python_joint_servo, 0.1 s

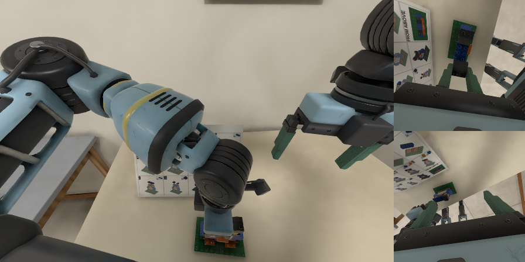R joints 123 39 -63 116 -70 115 -97, 397 -171 359, 0 0 -100, 0 -100 0, 110. L joints 136 11 -103 124 101 -71 25, 309 -3 189, 0 0 -100, -99 -10 0, 31. Torso joints 412. Base. Camera 193 16 567, 74 15 -65, 19 -98 0
right.servo_j([2.143, 0.678, -1.106, 2.024, -1.227, 2.004, -1.698])
right.gripper.move(0.110)
left.servo_j([2.367, 0.186, -1.806, 2.162, 1.765, -1.246, 0.438])
left.gripper.move(0.031)
torso.move(0.412)
base.move(0.000, 0.000, 0.000)

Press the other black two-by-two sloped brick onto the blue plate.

left.gripper.move(0.021)
